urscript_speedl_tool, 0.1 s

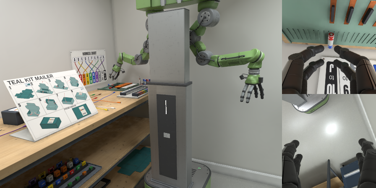R 664 333 1206, 0 100 0, 87 0 50, 126, tips 18 -74 147, 18 74 147, -18 74 147, -18 -74 147. L -304 279 2074, -48 84 26, -43 3 -90, 21, tips 18 18 147, 18 -19 146, -18 -19 147, -18 18 146. Base. Camera 370, -1 22 98, 100 5 0

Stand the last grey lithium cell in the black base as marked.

speedl(in_tool([0.000, 0.000, 0.000, 0.00, 0.00, 0.00]), a=5) # right
rq_move(0) # right
set_thumb([0.000, 0.000, 0.000]) # right
set_index([0.000, 0.000, 0.000]) # right
set_middle([0.000, 0.000, 0.000]) # right
set_ring([0.000, 0.000, 0.000]) # right
speedl(in_tool([-0.023, 0.020, 0.061, 0.02, -0.23, 0.13]), a=5) # left
rq_move(212) # left
set_thumb([0.000, 0.000, 0.000]) # left
set_index([0.000, 0.000, 0.000]) # left
set_middle([0.000, 0.000, 0.000]) # left
set_ring([0.000, 0.000, 0.000]) # left
set_base([0.000, 0.000, 0.00])
